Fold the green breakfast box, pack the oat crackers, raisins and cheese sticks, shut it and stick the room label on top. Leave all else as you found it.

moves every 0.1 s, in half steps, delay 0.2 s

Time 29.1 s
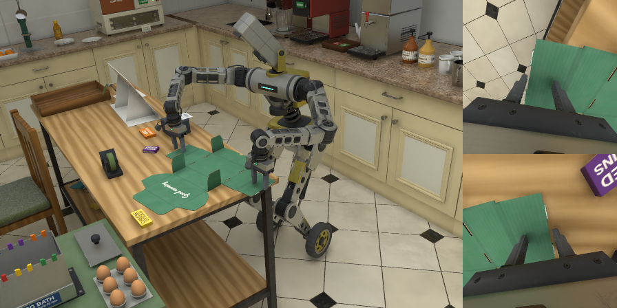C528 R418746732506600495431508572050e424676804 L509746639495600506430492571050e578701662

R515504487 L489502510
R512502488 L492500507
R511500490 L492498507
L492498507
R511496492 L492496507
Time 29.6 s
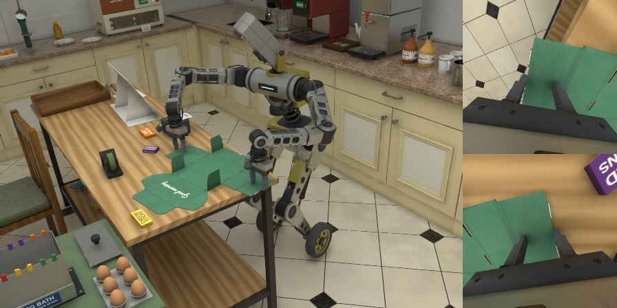C528 R418746731504600496431506572052e424676803 L508746640496600505430494571051e577701663

R511494492 L492494507
R509492491 L492492507
R509490491 L491492509
R509490491 L491492509
R509490491 L491490509
R509488491 L489488508
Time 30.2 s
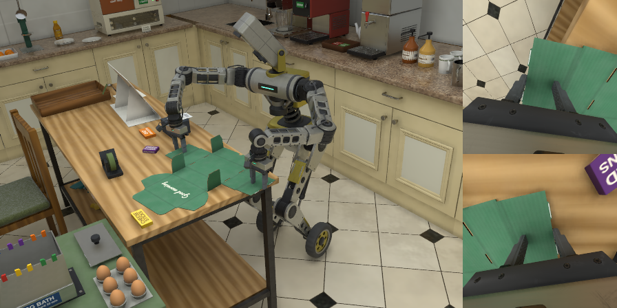C528 R419745731505600496431506572052e424675803 L508745639496600504429494571052e577700662

R509484491 L489486508
R511484492495498496500 L489486510505502504500
R511484490 L489486510
R511482490494500495500 L489484510505502504500
R510480489494500495500 L489482510505502507500
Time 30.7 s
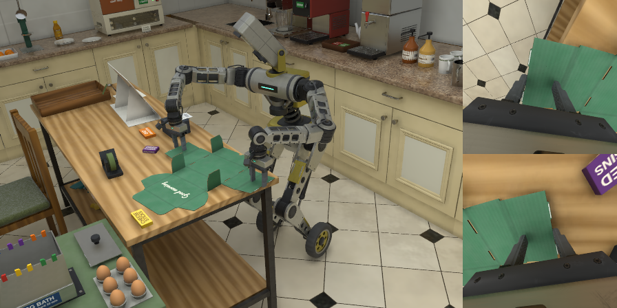C528 R419742731505600496430507571052e424674803 L508742640496600505430493571052e577699662

R511480490492500494500 L488482512507502508500
R511480490 L488482512
R512480488493498492500 L488480512505500507500
R513478486493498492500 L487478514507500508500
R513478486493500492500 L487478514509502509500
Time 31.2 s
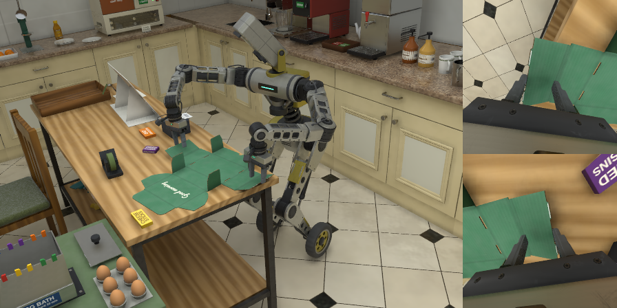C528 R420737729508599492431512571051e424673805 L507737641492599508430489571051e577698662

R513478486493500492500 L487480514507502508500
R513480486493500492500 L485480513507502508500
R515482487492500494500 L484480515508500506500
R515482487492500494500 L484482515508500506500
R512482488493498492500 L488484512507502508500
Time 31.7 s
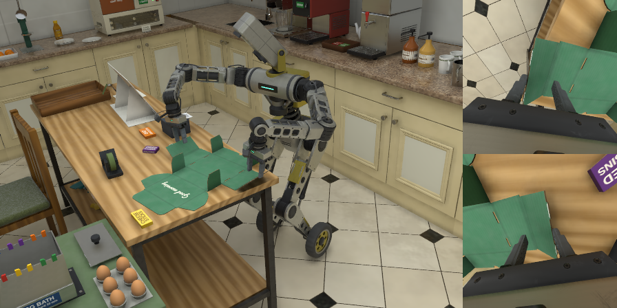C528 R422731727513598487432519571051e424673805 L504731643487598513431481570051e576697662

R500482500488498488500 L501484498511502514500
R487490514482500482500 L514488485516500517500
R474518527484500483500 L526516473517500515500
R466546533488500488500 L533546469512500512500
R477564520493500492500e498526523 L525566476507500508500
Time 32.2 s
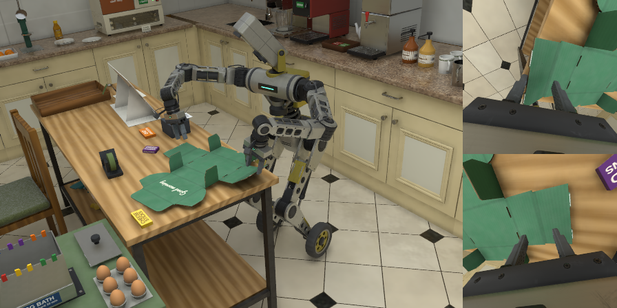C528 R421728728522595477434532568050e423676812 L505728642478595523434468568050e579698662

R491564509 L510564489
R499546502 L501546498
R499522502 L500522500
R500506500 L500506500
hold
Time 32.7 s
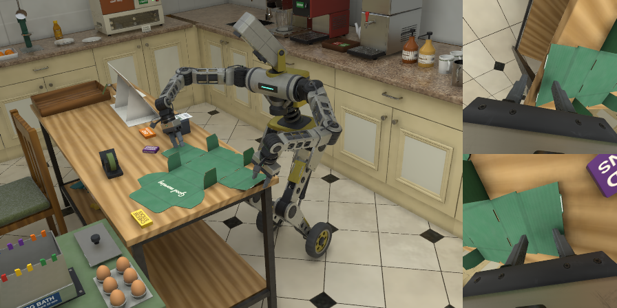C528 R418742732527592473435538566050e423681815 L509742639474592527435462566050e583703663

hold
hold
R480500510515498514500 L490498511485498486500
R462500519528496529500 L483498521472496471500
R472508513529498532500 L483506521468498469500
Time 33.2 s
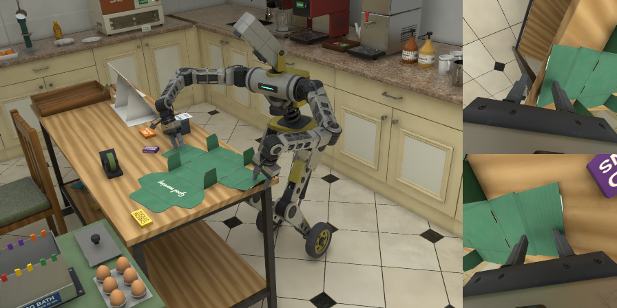C528 R417743732526593474435537566050e423680813 L509743638475593526435464566050e582702663

R492518503525500526500 L490518511475498474500
R504522497515500516500 L496522505485500484500
R504518495 L496520503
R509512491 L491512509
R515510487 L487506514
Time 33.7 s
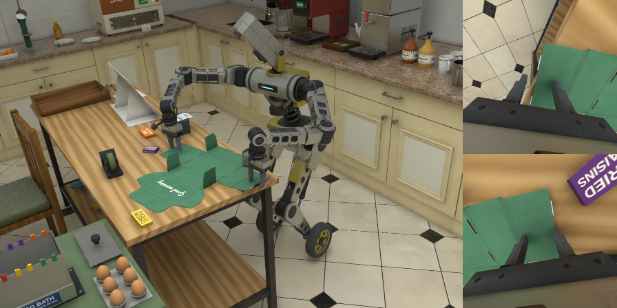C528 R413746734505600495429507570050e423677806 L506746642495600505429493570050e576701663

R515510487 L489502510
R511508492 L494500504
R507506495 L497498501
R506504496
R504502497 L500496500
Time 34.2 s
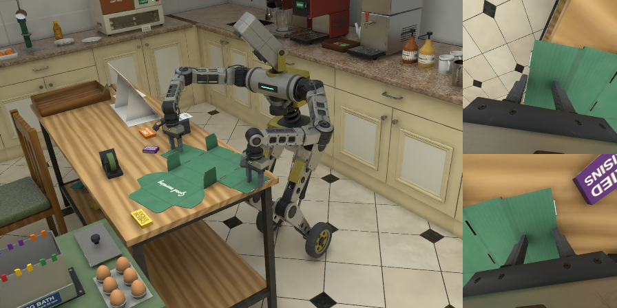C528 R414746732504600495429506570050e424677804 L504746644495600505429493570050e575702663

R504500497 L500494500
R504498497 L498494499
R503496499 L498494499
R500494500 L500494500
R500492500 L499492502
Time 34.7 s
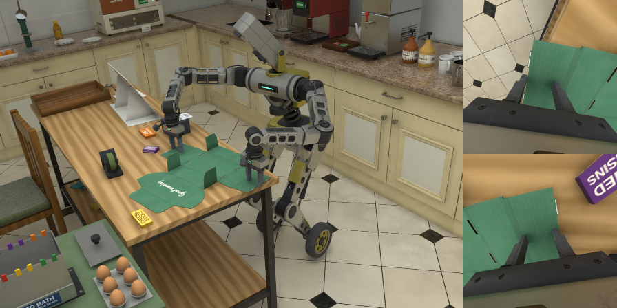C528 R415745732505600495429507570050e424677805 L504745644495600505429493570050e575701663

R501490498 L499490502
R501488498 L497488501502500501500
R501486498499500497500 L497488501
R501486498 L500488500501500503500
R501486498497500496500 L499484502503500504500
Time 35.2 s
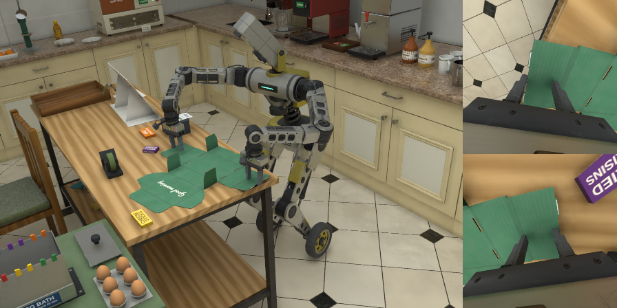C528 R415743732506600494429508570050e424676805 L504743644495600506429492570050e574700662

R503484499 L498482504
R503482499497500496500 L496482503504500502500
R504480495497500496500 L496482503503500504500
R505480494495500496500 L496482505505500504500
R507480495495500496500e502488505 L495480506505500504500
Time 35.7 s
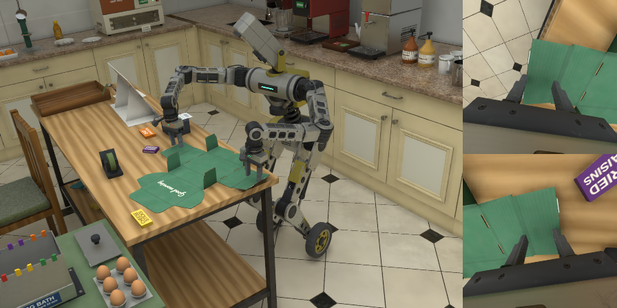C528 R416738731509599492430512570050e424675806 L503738645492599508430488570050e575699662

R507480495495500496500 L492478507505500504500
R508478493495500496500 L492478507506500505500
R509480491494500495500 L492480507506500505500
R509482491494500495500 L489482508504500506500
R509482491496500494500 L489482510504500506500
